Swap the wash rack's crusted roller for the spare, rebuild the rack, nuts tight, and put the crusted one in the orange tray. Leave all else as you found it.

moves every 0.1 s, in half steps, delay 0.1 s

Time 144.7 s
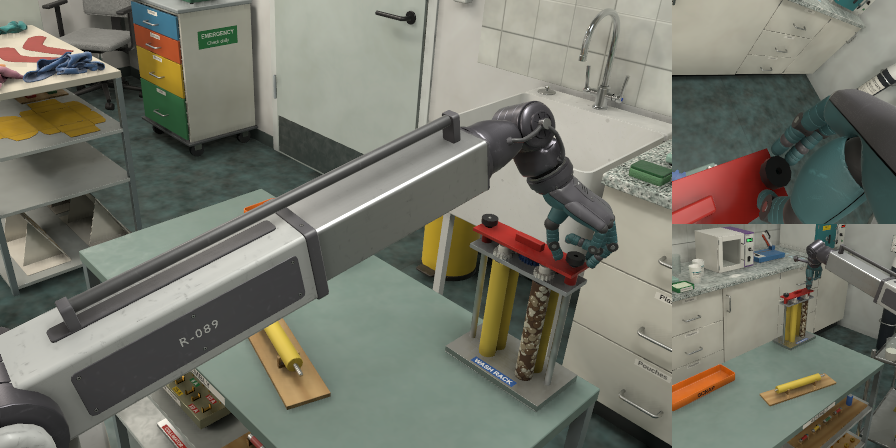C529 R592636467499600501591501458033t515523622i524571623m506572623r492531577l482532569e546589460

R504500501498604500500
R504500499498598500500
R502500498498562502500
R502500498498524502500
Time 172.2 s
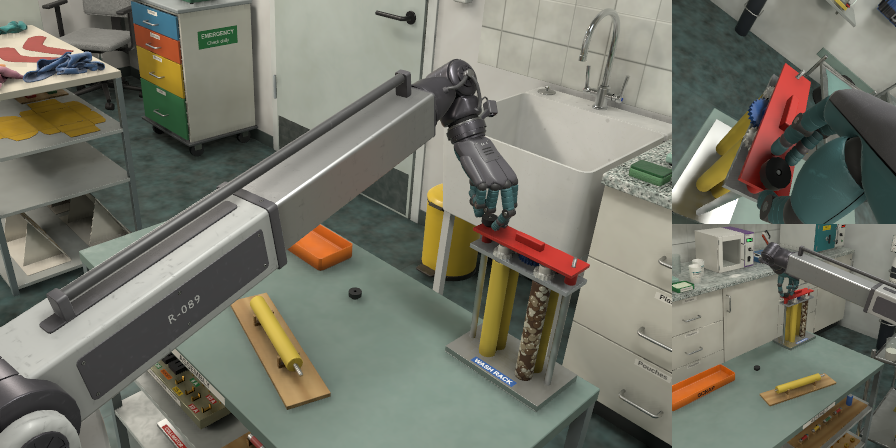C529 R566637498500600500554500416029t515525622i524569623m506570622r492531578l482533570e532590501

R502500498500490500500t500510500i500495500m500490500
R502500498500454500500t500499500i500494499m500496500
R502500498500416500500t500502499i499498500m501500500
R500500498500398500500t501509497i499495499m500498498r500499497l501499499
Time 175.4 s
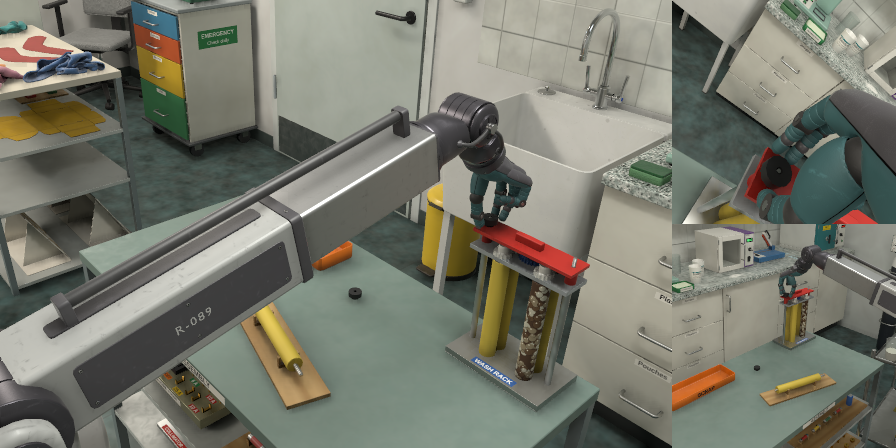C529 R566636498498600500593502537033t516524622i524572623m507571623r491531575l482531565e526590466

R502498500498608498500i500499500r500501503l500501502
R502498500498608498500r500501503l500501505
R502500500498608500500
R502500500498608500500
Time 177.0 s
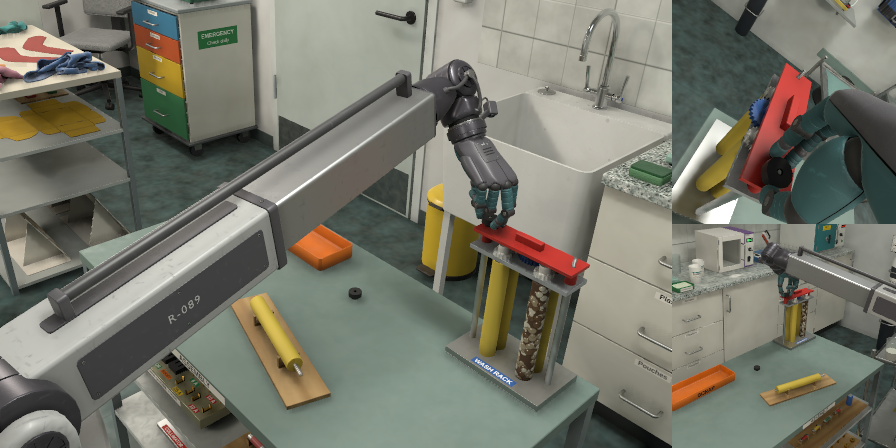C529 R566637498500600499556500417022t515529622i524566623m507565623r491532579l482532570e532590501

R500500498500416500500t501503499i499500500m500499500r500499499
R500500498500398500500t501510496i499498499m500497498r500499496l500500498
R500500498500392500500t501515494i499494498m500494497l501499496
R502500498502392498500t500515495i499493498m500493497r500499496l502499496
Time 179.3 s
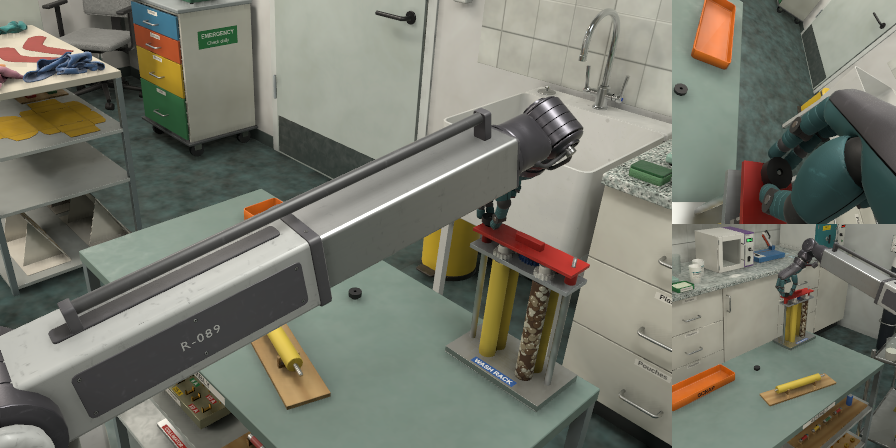C529 R567637498500600500480500598023t515528622i525566623m506567623r492529566l483531557e555590458

R500498498500584500500t500497500i500503500m500503500
R501498496502602500500t500496500i500504500m500503500
R500498498502608498500i500503500m500503500r500500501l500500502
R500498500500608498500m500502500r500500503l499500505
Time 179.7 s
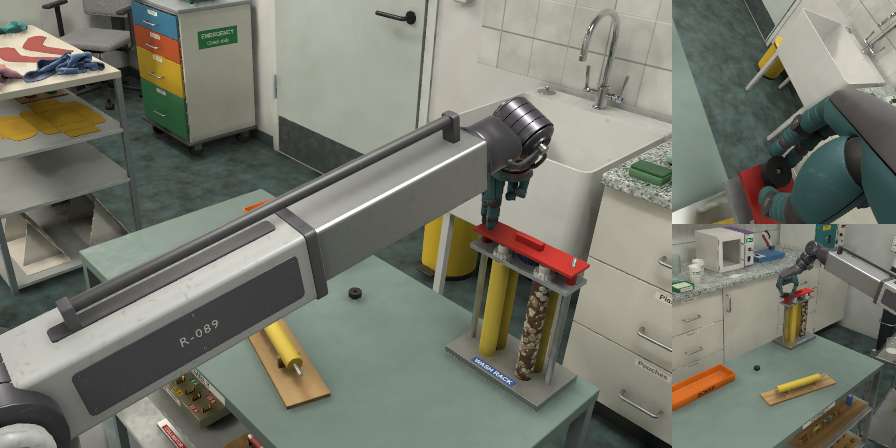C529 R566636498499600500549501587030t515525622i525570623m506570623r492529567l483531557e537590458

R500498500500606498500i499501500
R500498500500608498500m500501500r499502506l500501509
R500498500498608498500r499502506l500501505
R502500500498608498500r499502506l500501505
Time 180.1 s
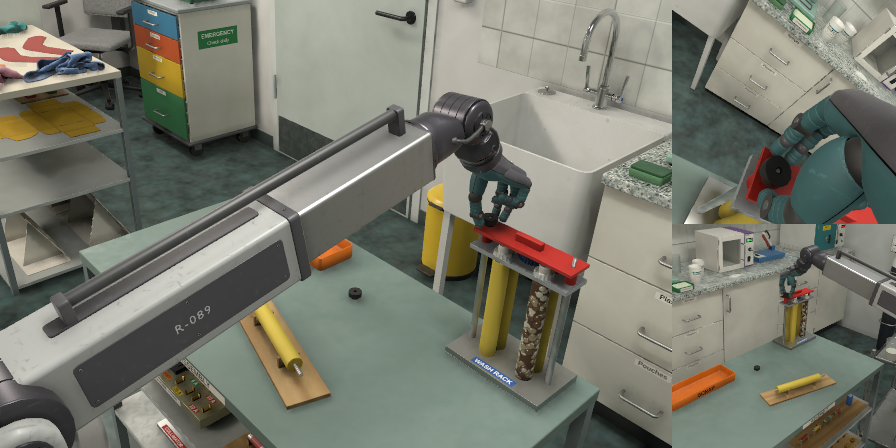C529 R566636498498600500593501536032t515524622i524571623m506571623r492530572l482531564e524590470

R502500500498606498500l500501504
R504500501498608500500r500501503l500501502
R504500501498608500500l500501502
R502500500498608500500l500501502
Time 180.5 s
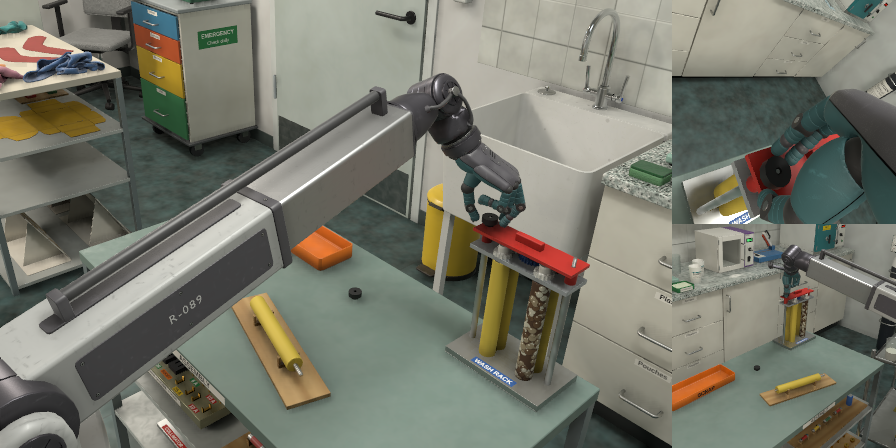C529 R566636498499600501591501459032t515524622i524571623m506571623r491531577l482532568e525590490

R502500498498600500500l500500502
R502498498498566502500
hold
hold
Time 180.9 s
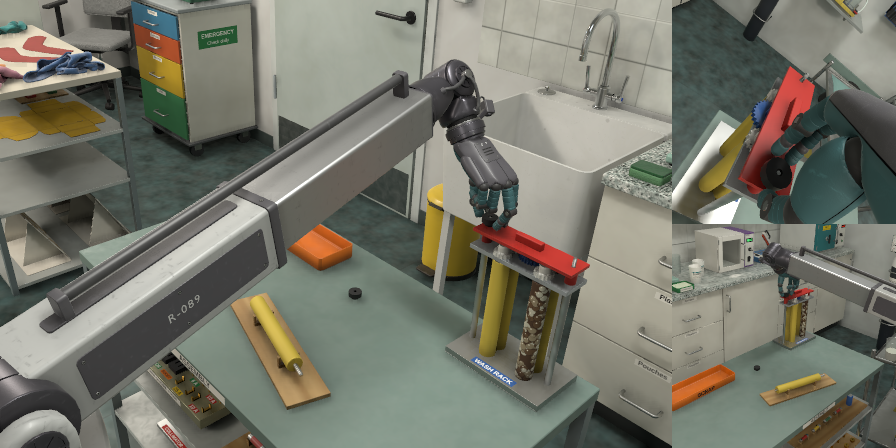C529 R566636498500600500553500415032t515524622i524571623m506571623r491532578l482532570e532589501

hold
R502502498t500503500i500497500m500497500
Rt500507500i500494500m500493500
R502502498500498500500t500510500i500491500m500490500
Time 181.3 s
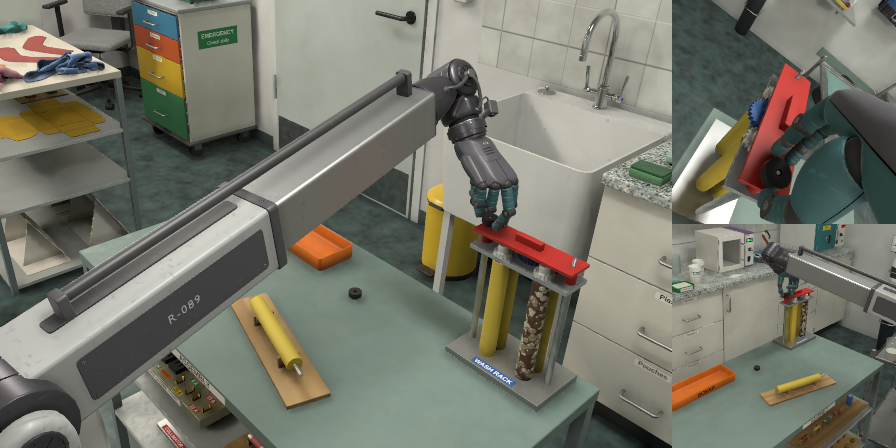C529 R566637498500600500554500416027t515526622i524568623m506569623r491532578l482532570e533590501

R502500498500490500500t500501500i500499500m500500499
R502500498500456500500t501505498i500500499m500501499r500499498l501500499
R502500498500416500500t501511496i499498499m500498498r500499496l501499496
R501498496500396500500t501514495i499495498m500495498l502499496
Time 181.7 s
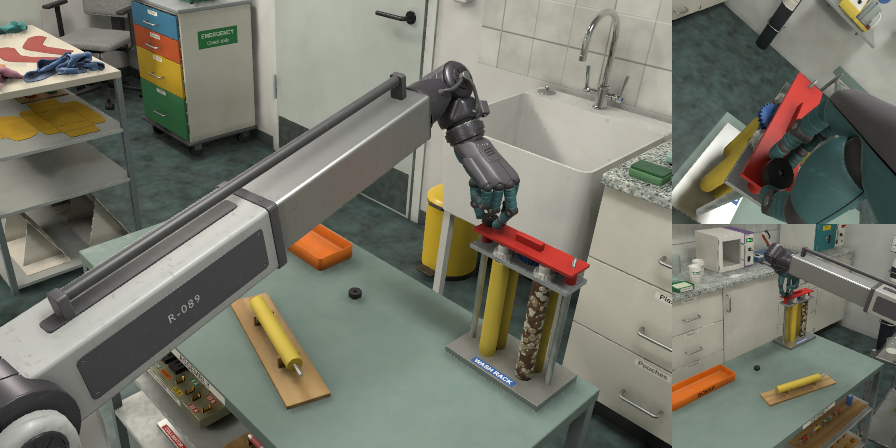C529 R567637499499600500578501437022t516529622i524566623m506567622r491531577l482532569e527590495

R501498496500394498500t500512496r500499496l502499496
R501498496502392498500t499513496i499493499m500494499r500499496l502500496
R503498497502392498500m500494498r500499496l501499496
R503498497502392498500r500499496l501499496
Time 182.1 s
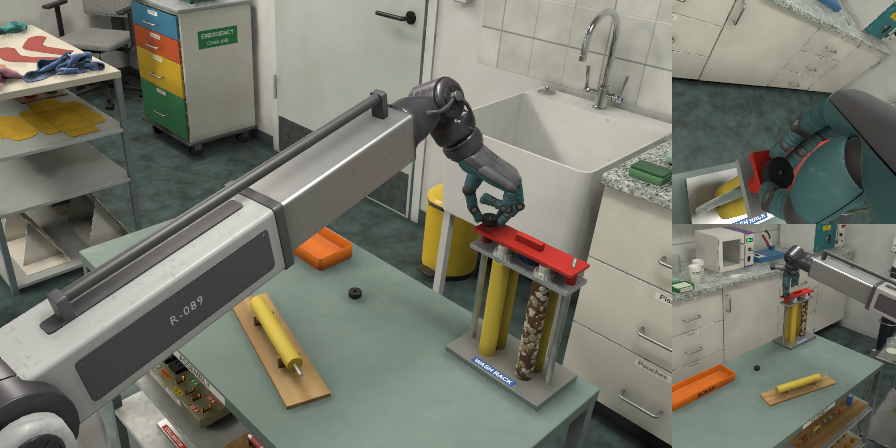C529 R566637499499600499599501511021t517530621i523565623m506566622r492530572l484531563e523590475

R503498497502392498500t499513496r500499496l500499496
R503498497502392500500
R503498497502392500500r500499496
R505498497502392500500r500499496l500501499
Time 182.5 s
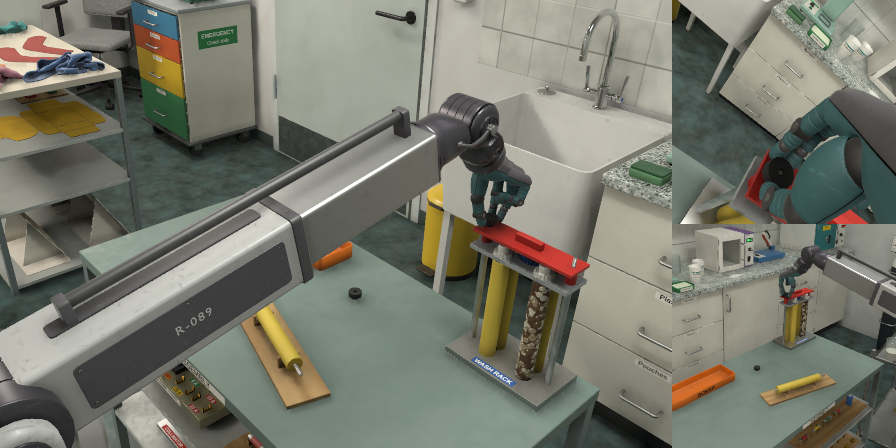C529 R566637499499600499562501578020t516530621i523565623m506566622r492529569l483530559e533590460

R505498497502392500500
R505498497502392500500r500500496l500501499
R505498497502398502500
R504498499502436502500
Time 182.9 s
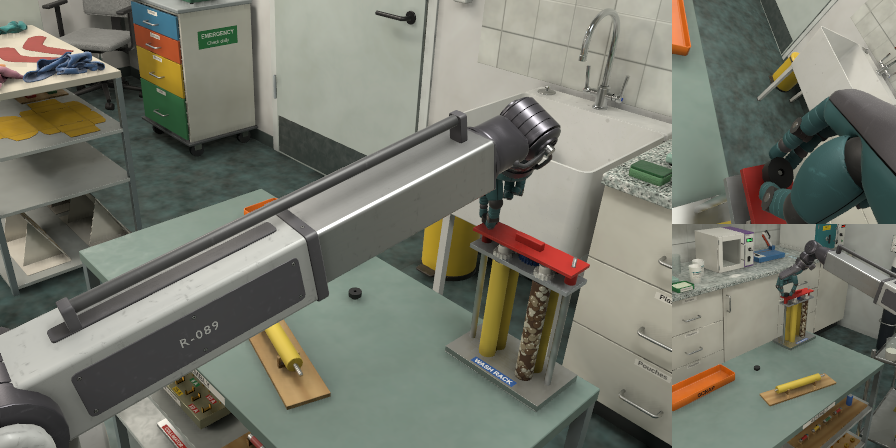C529 R566637498500600499483501599020t517530622i523565623m506565622r492528565l483531557e552590458

R504498499502476502500
hold
hold
R502498498t498510497i500495499m500496499
R503496497t499503499i500498500m500499500r500500499
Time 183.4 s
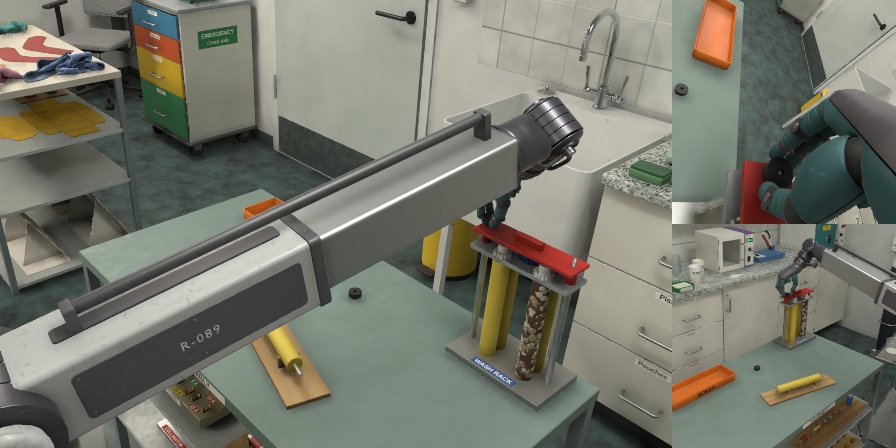C529 R566637498500600500479500598020t517530622i523565623m506565622r492528565l483531557e556590459

R503496497500502500500t500499500i500501500m500501500r500500501
R502498498500510500500r499500500
R500498498500546500500t500499500i499500500r500500499
R500498498500584500500t500499500i499501500m500501500r500500499
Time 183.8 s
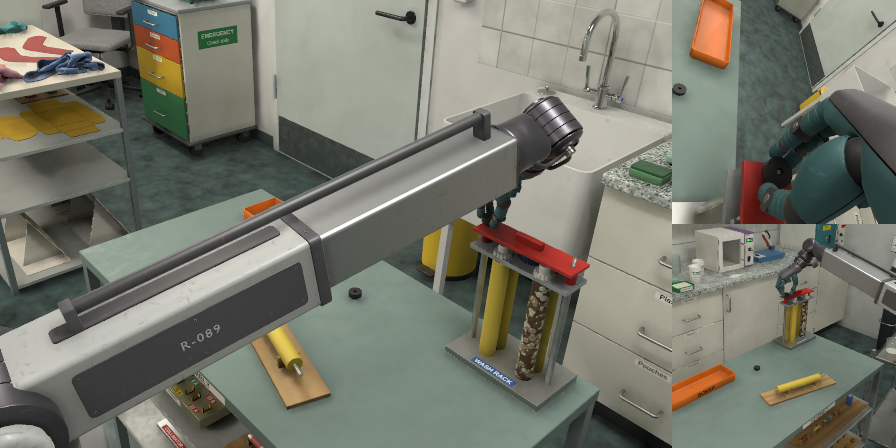C529 R567636498500600500486500599024t517528622i524567623m506567622r492528566l483531557e552590458

R498498498500602500500t500497500i500503500m500503500
R500500498502606500500t500496500i500503500m500504500
R500500500502608498500t500497500
R500498500500608498500i500502500r500500503l500500502
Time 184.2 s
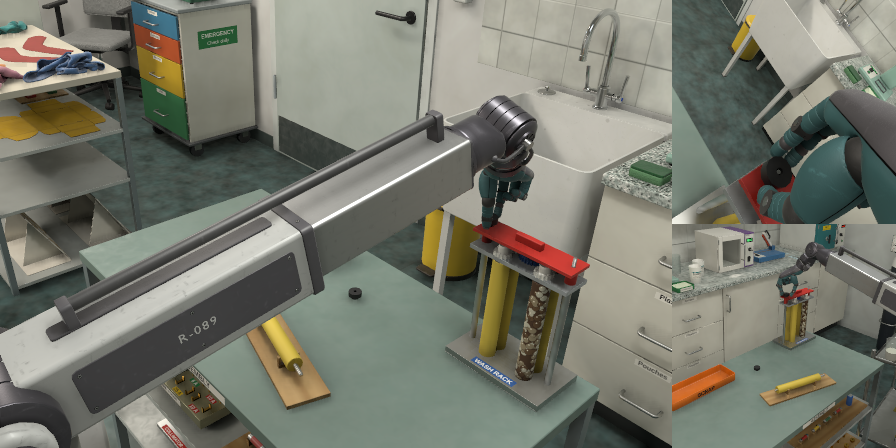C529 R566636498498600500557501582030t516525622i523570623m506570622r492528565l483531557e533590460

R500498500498608498500t499499500l500500509
R502498500498606498500m500500501r499502508l500500506
R502498500498606498500m500501501r499502507l499501509
R502500500498608498500r500501504
